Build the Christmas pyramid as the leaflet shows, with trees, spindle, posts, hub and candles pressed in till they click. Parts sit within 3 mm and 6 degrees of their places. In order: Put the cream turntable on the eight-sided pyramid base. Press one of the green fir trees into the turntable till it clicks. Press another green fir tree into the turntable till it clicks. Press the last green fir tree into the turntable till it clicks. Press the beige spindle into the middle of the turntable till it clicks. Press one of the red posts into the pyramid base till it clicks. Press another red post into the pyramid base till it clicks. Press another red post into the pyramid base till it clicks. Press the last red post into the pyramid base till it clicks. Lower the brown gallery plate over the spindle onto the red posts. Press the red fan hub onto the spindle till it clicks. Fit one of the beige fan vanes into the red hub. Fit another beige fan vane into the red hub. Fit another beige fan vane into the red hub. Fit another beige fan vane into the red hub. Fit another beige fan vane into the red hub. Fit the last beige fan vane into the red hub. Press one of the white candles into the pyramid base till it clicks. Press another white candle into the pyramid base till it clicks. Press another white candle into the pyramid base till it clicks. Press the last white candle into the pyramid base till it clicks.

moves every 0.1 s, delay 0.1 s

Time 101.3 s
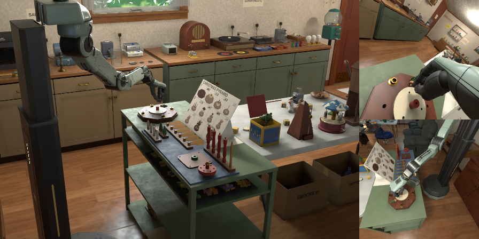C522 R466721862508600505569491572000t520554646i531562649m507560648r486552567e417656753

R500501500499500500500t502516493i498489496
hold
Rt502516493m499491495
R500500500t502513494i497492496m499496498r500500499
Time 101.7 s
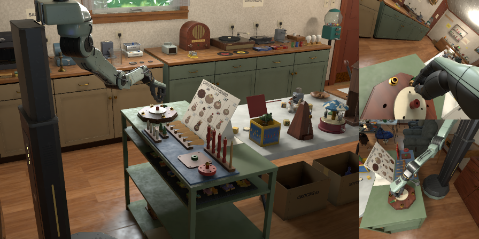C522 R466722862508600504569492572000t520554646i531562650m508560648r486552567e417655754

Rt501504498i500502501m499495495
Rt500483504i501523505m499488481r500499501
Rt498459506i497543504m499487460r500498506
Rt496439502i491549500m500496451r500497508
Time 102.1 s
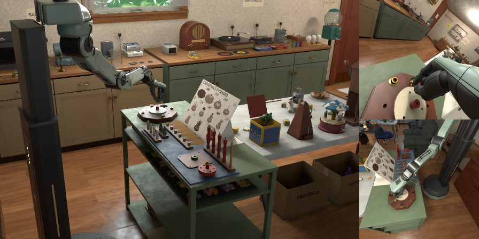C522 R466722862508600504569492572000t521552646i532568652m507557644r486552566e417655754

Rt500454499i491539495m501504466r500496509
Rt502473496i494524494r500498508
Rt502487497i496512496m501502495
Rt500492498m501501496r500501503
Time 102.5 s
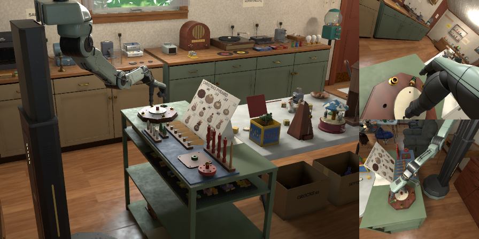C522 R466722862508600504569492572074t520493649i523620650m507552594r487547578e417655754

hold
Rt499504501i498499500
R499496499t500510501i499495501m500500499
R498490499500499500500t500513501i499492501
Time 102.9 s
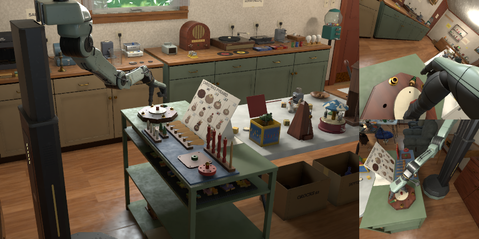C522 R466721862508600504569492572079t519489648i520622649m508553590r487548580e417655754

R493485496500496502500t500512500i500492500
R485481493499492503500t500511500i500495499
R475486487499489504500t500510500i500497498
R465493482499488505500t500511500i500496499
